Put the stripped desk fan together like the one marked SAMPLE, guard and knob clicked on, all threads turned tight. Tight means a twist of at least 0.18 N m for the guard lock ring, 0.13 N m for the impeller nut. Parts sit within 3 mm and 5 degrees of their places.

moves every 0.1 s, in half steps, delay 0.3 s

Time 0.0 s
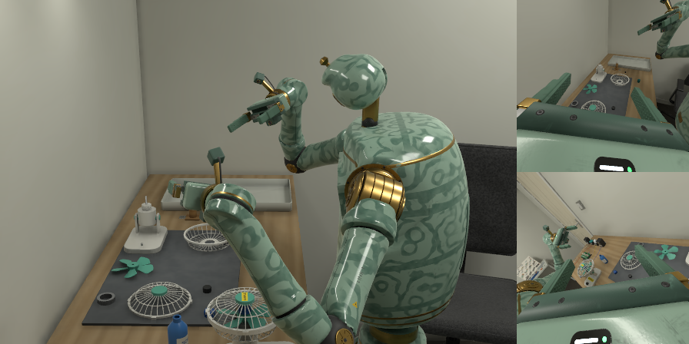C518 R488592626439527425434535566110e531638704 L468601533468517593593524527110e528650469

hold
R502494501e504492506 L502494501e504492495
R504482499e516474514 L504482499e513472486
R504468499e526454517 L504468499e522452480
R506456500e530442517 L506456500499500502500e522438480
R504448499e526434516 L504448499e517430481
R502444501499500502500e519432511 L500444500e513428481
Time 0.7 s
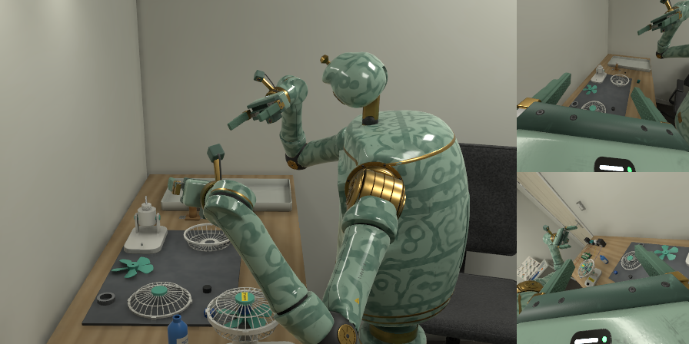C518 R489588625439527425434535566110e534633706 L468597533468517593593524527110e530644467

R500450500e518444508 L500452500e511438487
R500458500e518452504 L500458500e512448491
R500460500e516452503 L500460500e511450493
R500458500e516450503 L500458500e511446493
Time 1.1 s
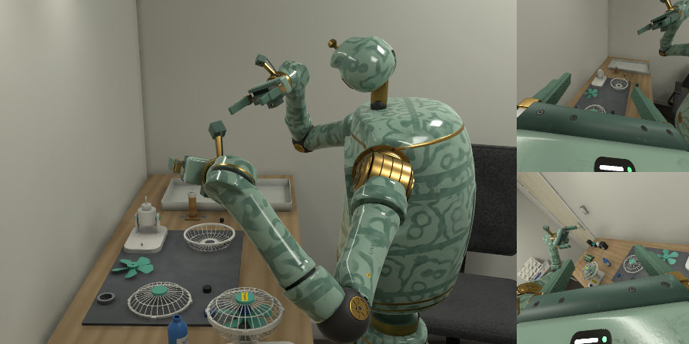C518 R489577625439526425433534566110e538619709 L469586533468517593593525527110e533630463

R502460501e516452503 L502460501e511448493
R502462501e516454503 L500460500e511450493
R499462502e514454503 L500462500e508450494
R497460501501500498500e512452502 L500460500e509448493
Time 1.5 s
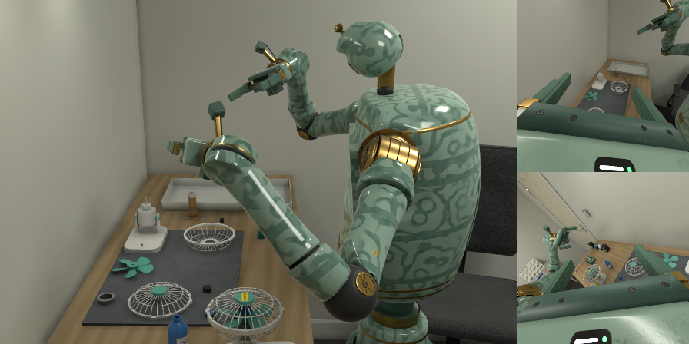C518 R489569625439526425433534566110e542609709 L469578533468517593593525527110e535618462

R500460500e514450503 L500460500e511444493
R500464500e520452505 L500466500e513446494
R500476500e521462507 L500478500e515456495
R497492501e514480507 L498492499501500498500e508474494
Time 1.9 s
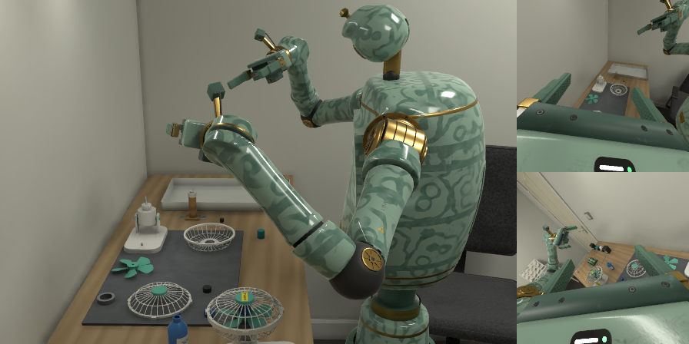C518 R489559625440527425433535566110e544599710 L468569533468517593593525528110e537607460

hold
hold
hold
R504496499
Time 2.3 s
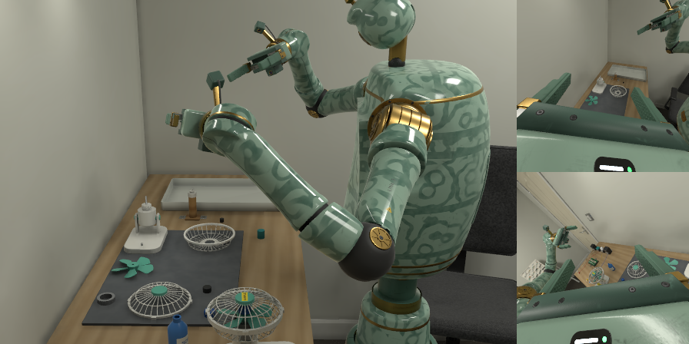C518 R488558626439527425434535566110e548594711 L468567533468517593593524528110e539602459

B500500501
B500500507
B499499518
B499498531
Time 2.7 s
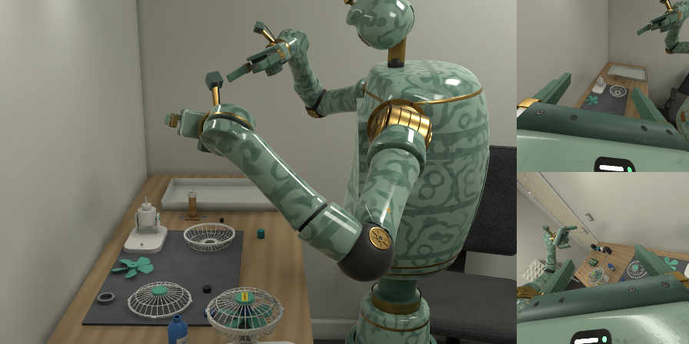C518 R489558625439527425433535566110e547594711 L468567533468517593593524528110e539601459

B499498543
B499498554
B498497562
B498497570
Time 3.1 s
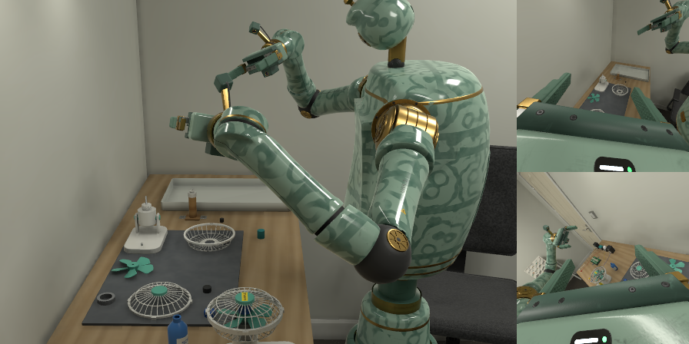C518 R485558616447527419427535559110e537594708 L474567522459517590590524537110e550601456

B498497575
B498497579
B498496580
B498496578
